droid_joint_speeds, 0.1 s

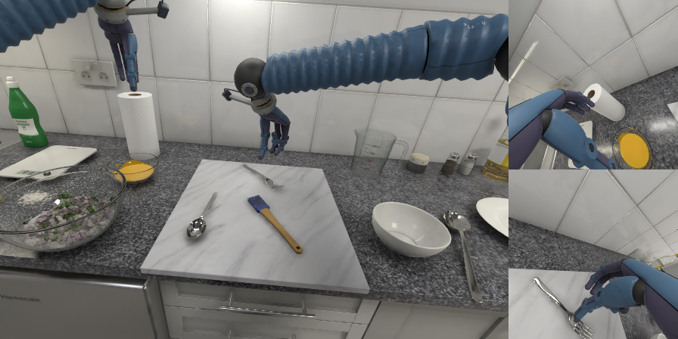R joints -36 135 48 107 87 -94 121, 723 -362 103, -1 3 -100, 33 -94 -4, 39, tips 15 14 145, 24 69 142, 6 69 142, -9 32 70. L joints 110 16 -68 76 62 -97 54, 863 -27 283, 0 0 -100, -100 0 0, 116, tips 15 27 139, 23 -111 142, 6 -111 142, -10 -112 137. Torso joints 241. Camera 147 -40 399, 79 -38 -48, -41 -91 6

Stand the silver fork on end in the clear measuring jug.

[-0.16, 0.13, -0.08, -0.02, 0.03, 0.03, 0.33, 0.65, 0.000, 0.000, 0.000, 0.000, 0.000, 0.000, 0.000, 0.000, 0.000, 0.000, 0.000, 0.000, 0.00, 0.00, 0.00, 0.01, 0.00, 0.00, 0.00, 0.00, 0.000, 0.000, 0.000, 0.000, 0.000, 0.000, 0.000, 0.000, 0.000, 0.000, 0.000, 0.000, 0.000]
